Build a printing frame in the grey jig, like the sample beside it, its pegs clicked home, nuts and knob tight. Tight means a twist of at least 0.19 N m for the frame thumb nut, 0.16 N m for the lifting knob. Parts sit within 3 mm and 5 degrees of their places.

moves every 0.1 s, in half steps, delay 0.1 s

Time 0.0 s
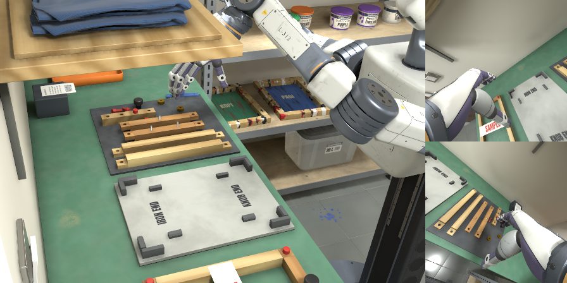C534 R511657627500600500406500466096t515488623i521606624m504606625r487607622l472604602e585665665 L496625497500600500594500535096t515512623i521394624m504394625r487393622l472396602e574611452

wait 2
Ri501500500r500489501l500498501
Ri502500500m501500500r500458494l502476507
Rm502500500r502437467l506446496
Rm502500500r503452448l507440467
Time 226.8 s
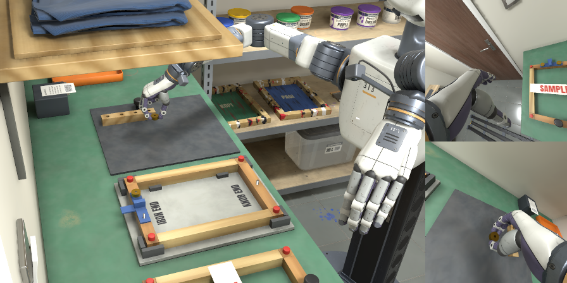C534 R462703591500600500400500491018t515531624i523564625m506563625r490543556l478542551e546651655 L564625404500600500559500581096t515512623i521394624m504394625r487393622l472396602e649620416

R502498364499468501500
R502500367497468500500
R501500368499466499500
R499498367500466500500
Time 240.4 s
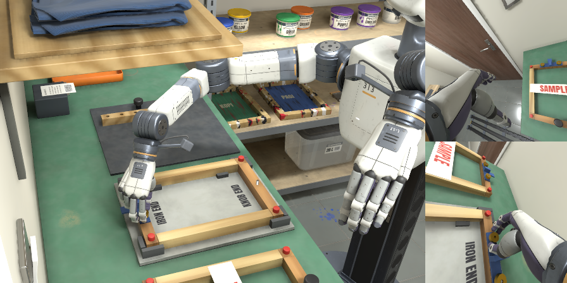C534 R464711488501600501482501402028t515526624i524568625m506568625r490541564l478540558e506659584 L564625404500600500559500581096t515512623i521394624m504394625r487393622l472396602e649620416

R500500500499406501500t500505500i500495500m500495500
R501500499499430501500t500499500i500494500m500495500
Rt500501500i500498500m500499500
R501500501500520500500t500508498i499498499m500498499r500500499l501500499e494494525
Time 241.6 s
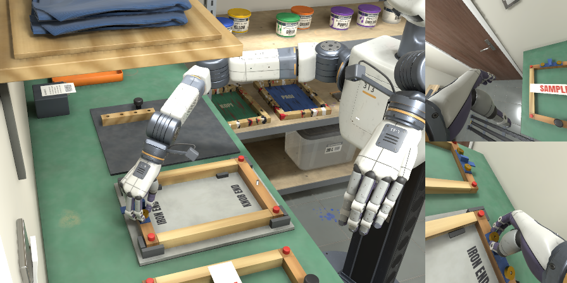C534 R464712488500600501439501421018t514530624i524563625m506563625r490540560l479540554e506656586 L564625403500600500559500581096t515512623i521394624m504394625r487393622l472396602e649620416

R500498500500600500500r500501498l500501498
R500498500499608501500t502511497m500494498
R500498500500612500500t502512497i499492498l500501499
R499498499500614500500r499501499e512502400
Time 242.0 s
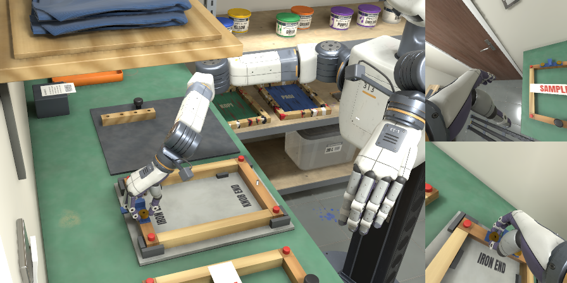C534 R464712488500600499402500479018t515531624i524564625m507563625r491541557l479541552e506657578 L564625403500600500559500581096t515512623i521394624m504394625r487393622l472396602e649620416

R500500500500610500500t501511497i499493498
R500498500501576501500t501505499i499498499m500498499r500501500
Rt501500500i500501500m500501500r501499501l500499500
R500500500501472499500t500498500i500503500m500503500
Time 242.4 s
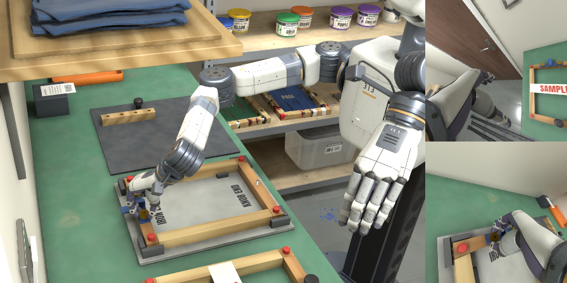C534 R464712488500600499409500541019t515530624i524564625m507563625r490541557l478541551e509658560 L564625403500600500559500581096t515512623i521394624m504394625r487393622l472396602e649620416

R500500500501422499500t501497500i500505500m500504500
R500500503500396500500e481488596
R500500503499390499500t500498500i500502500
R501500501499388499500m500501500r500500501l501500502
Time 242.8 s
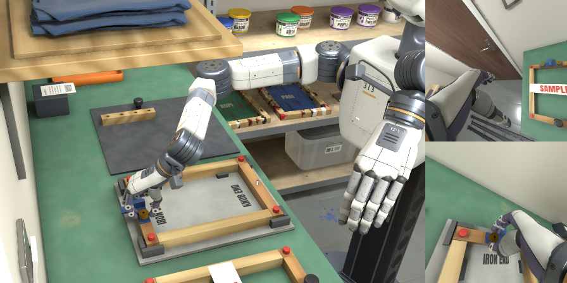C534 R464712488500600500401500489027t516526625i524569625m507567625r491540558l478540551e507657570 L564625404500600500559500581096t515512623i521394624m504394625r487393622l472396602e649620416

R501502499499392499500r499500503l500500503
R500500500497400500500r499499504l500499503e497488545
R497500500497410500500r499500506l500499505
R497498500497418500500r500501504
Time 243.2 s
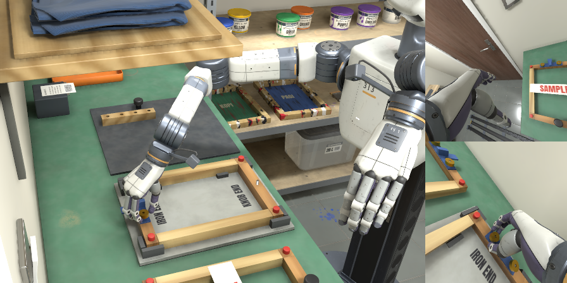C534 R464712488500600501433501425028t515526624i524569625m507568625r490540561l478540555e506656584 L564625404500600500559500581096t515512623i521394624m504394625r487393622l472396602e649620416

R500500500499420499500r500501503l501500504
R500500500499420499500r500500502
R500500500500418500500t500505500i500495500m500495500
R499500499499412501500
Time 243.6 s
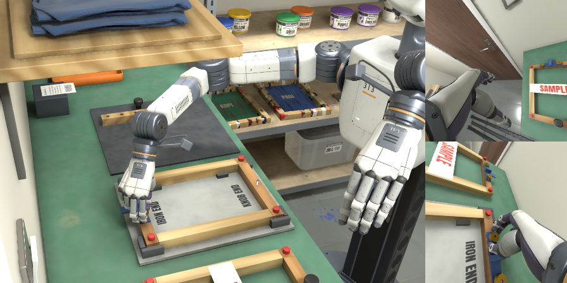C534 R464712488501600501484501401027t515526624i524568625m507568625r490540566l479539559e506658584 L564625404500600500559500581096t515512623i521394624m504394625r487393622l472396602e649620416

R501502499500410500500t500505500i500495500m500494500
R501500499500434500500t499500500i500495500m500500499
R501500499500472500500t500503499i499498499m500498499
R499500501499524501500t500510497i499498499m500496498r500500499l500500499e494494534
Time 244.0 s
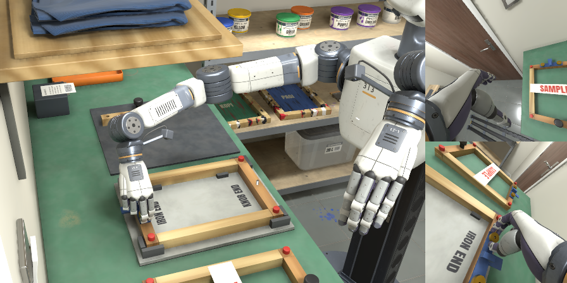C534 R464712488501600501534500406021t515528625i524563626m507564625r490540566l479539560e507660570 L564625403500600500559500581096t515512623i521394624m504394625r487393622l472396602e649620416

R499500501500564503500t501515496i499497499m499494498r500500497l500500497
R501498501500570500500i499496499
R503498500499542499500i499494498m499494498r500500497l501500497
Rt502513496r500500497
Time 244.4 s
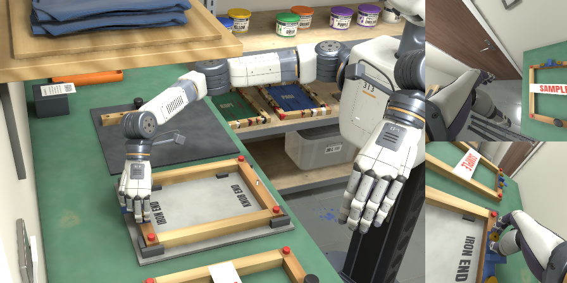C534 R464712489501600500499501400018t515530624i523564625m506563625r490540563l479539557e506659579 L564625404500600500559500581096t515512623i521394624m504394625r487393622l472396602e649620416

Rm500493497l501501498
Rt502514496r500500497l500500498
R500498500500504500500l500500498
R500498500500528500500r500501497l500500498
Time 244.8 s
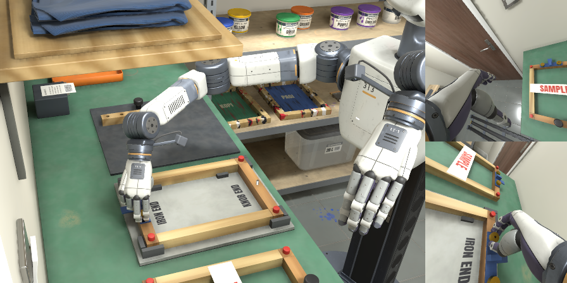C534 R464712488501600500496500400018t514530624i523563625m506563625r490540560l479540554e506659581 L564625404500600500559500581096t515512623i521394624m504394625r487393622l472396602e649620416

R500498500501558501500
R500498500501576501500
R500500500500580500500r500501499l500501499e501498518
R500500500497582500500
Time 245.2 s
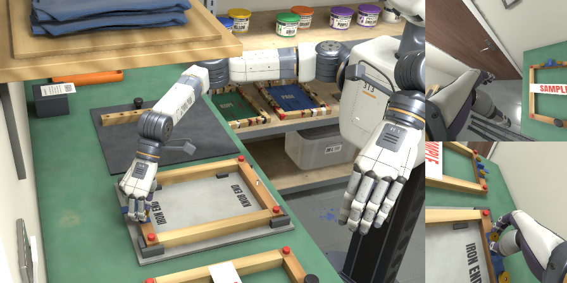C534 R464712488500600501458501409018t515530624i523563625m506563625r490541558l479540552e506656585 L564625404500600500559500581096t515512623i521394624m504394625r487393622l472396602e649620416

R500500500500588500500
R500498500500598500500t503514496i499494498r499501499l500501499
R499498499500606500500
R499500499500610500500
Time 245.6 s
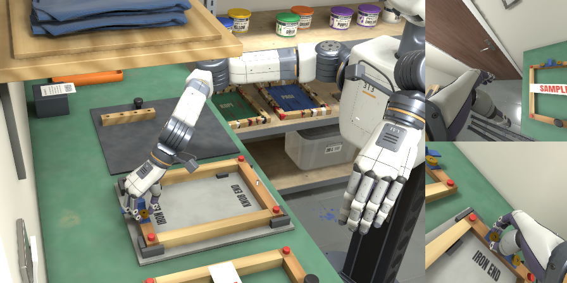C534 R464712488501600500412501452018t515530624i523564625m506563625r490542556l478541551e506657583 L564625404500600500559500581096t515512623i521394624m504394625r487393622l472396602e649620416

R500498500500612500500
R500498500501614501500e517504395
R500498500503598500500t501509498i500496499m500496499
R500498500503556500500t500501500i500499500m500499500
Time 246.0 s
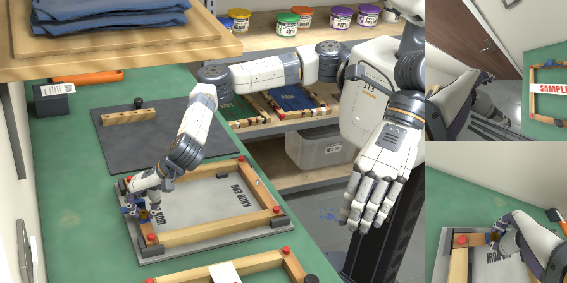C534 R464712488500600499404500528018t516530624i523564625m506562625r490542556l478542551e508659566 L564625404500600500559500581096t515512623i521394624m504394625r487393622l472396602e649620416

R500500500501502499500t500498500i500502500m500502500
R499500501500446500500t500497500i500504500m500504500
R500500503500406500500e481494593
R500500503500390500500i500501500
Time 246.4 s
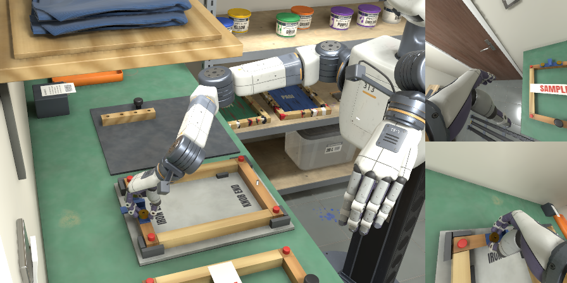C534 R464712488500600500402500518024t515527625i524567625m506566625r490542556l478542551e508659563 L564625403500600500559500581096t515512623i521394624m504394625r487393622l472396602e649620416

R501500501499388499500t500499500m500501500r500499502l500499502e489490593
R503502500499390499500t500499500i499500500m500501500r500500504l501498503
R500500500499394499500i500501500r500499503l501498503e499492561
R500500500499404499500t500499500m500501500r500499506l501498503e500492540
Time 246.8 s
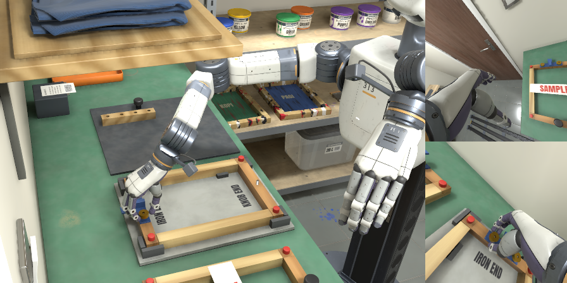C534 R465712488500600501417501444026t515526624i523567625m506568625r490542559l478540553e506657581 L564625404500600500559500581096t515512623i521394624m504394625r487393622l472396602e649620416

R497498500497414500500l501498503
R500500500497418500500r500500504
R500500500499420499500r500500502l500500502
R499500499500420500500t500502500m500499500r500500502l500501503
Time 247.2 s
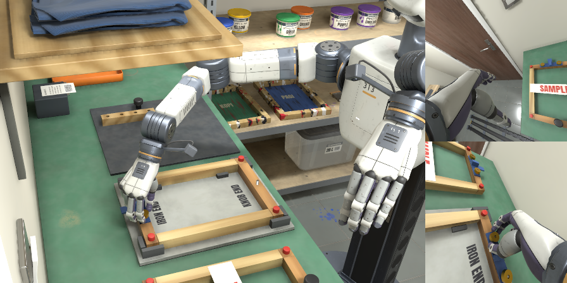C534 R465712488501600500463500407028t515525624i524568625m506568625r490540564l479538557e506657586 L564625404500600500559500581096t515512623i521394624m504394625r487393622l472396602e649620416

R499500499500416500500t500506500i500496500m500495500
R499500499500408500500
R500500500500418500500t500505500i500496500m500495500
R501500499499452501500t500499500i500496500m501500500
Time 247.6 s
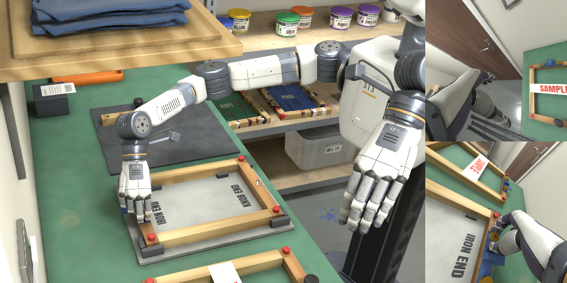C534 R464712488501600501522501403021t516529625i524565625m506564625r490540566l479539560e507661576 L564625404500600500559500581096t515512623i521394624m504394625r487393622l472396602e649620416

R500500500499498501500i500496500e497496500
R500500500500546500500i500498500e492494554
R500500503501580501500t500509498m499496499
R500500503500588500500t501514497i499497499m499494498r500500497l501500498
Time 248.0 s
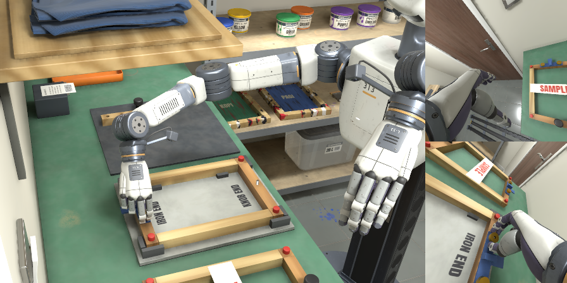C534 R464712488501600501514501401021t515527625i524562625m507565625r490540566l479539560e507660574 L564625403500600500559500581096t515512623i521394624m504394625r487393622l472396602e649620416

R500500500499584501500t501513497i499496499m499493498
R499500499500582500500t501512497i499494498m500492497r500500497l501500497
R500500500500582500500r500500497l501500497e500500514
R500500500499582499500t501514496i499493498m500491497
